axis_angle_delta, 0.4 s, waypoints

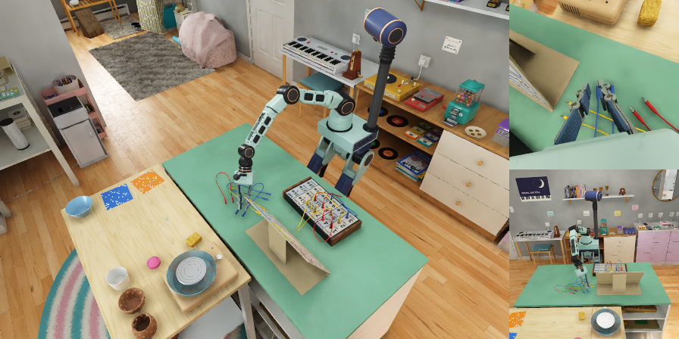R 763 57 70, 39 34 -85, 65 -76 0, 20. Base. Camera 1296 1012 1342, -40 -61 -68, -81 59 -6

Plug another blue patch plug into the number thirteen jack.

position: -0.6 -0.5 -4.8; rotation: 0.64 -0.76 -0.10 13.8; gripper: 2.9
